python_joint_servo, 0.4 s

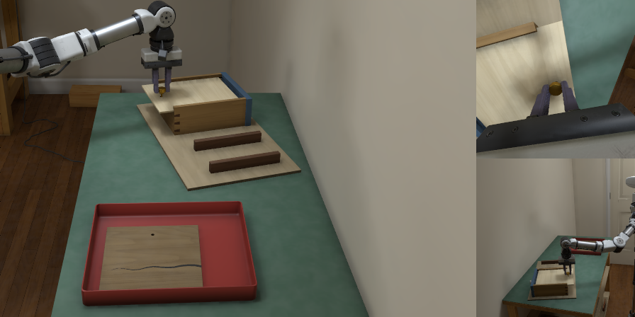R joints -34 72 59 58 123 105 -83, 892 113 116, -1 1 -100, -93 37 1, 23. Torso joints 666. Base. Camera -182 -1336 865, 61 63 -48, 73 -68 4
arm.servo_j([-0.598, 1.248, 1.034, 1.014, 2.154, 1.827, -1.447])
arm.gripper.move(0.023)
torso.move(0.666)
base.move(0.000, 0.000, 0.000)

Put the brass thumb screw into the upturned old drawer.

arm.servo_j([-0.557, 1.272, 1.032, 0.939, 2.152, 1.803, -1.425])
arm.gripper.move(0.000)
